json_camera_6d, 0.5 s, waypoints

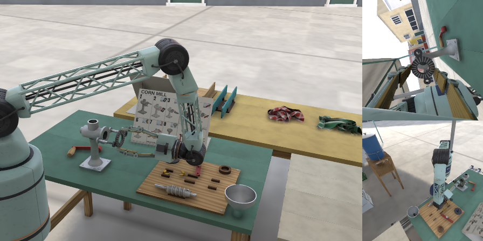R -264 89 1722, -97 -18 15, -17 98 3, 83. Base. Camera 1010, 5 -90 -43
{"arm": {"position": [-0.264, 0.089, 1.722], "rotation": [0.151, 0.000, 0.989, -0.173, 0.985, 0.027], "gripper": 0.083}, "base": [0.000, 0.000, 0.000]}

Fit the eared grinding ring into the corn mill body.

{"arm": {"position": [-0.295, 0.082, 1.731], "rotation": [0.148, -0.005, 0.989, -0.179, 0.983, 0.032], "gripper": 0.073}, "base": [0.000, 0.000, 0.000]}
